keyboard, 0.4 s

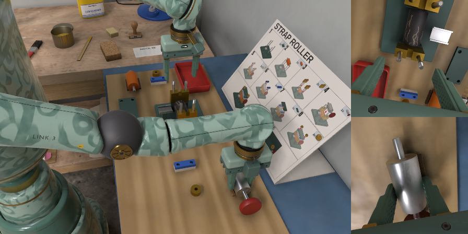R 188 651 421, 2 100 -8, 98 0 22, 39. L 31 519 709, 0 100 0, -97 0 -23, 72. Base. Camera 686, 2 70 71, 100 -3 0

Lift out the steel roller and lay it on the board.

R> x10 L> f60
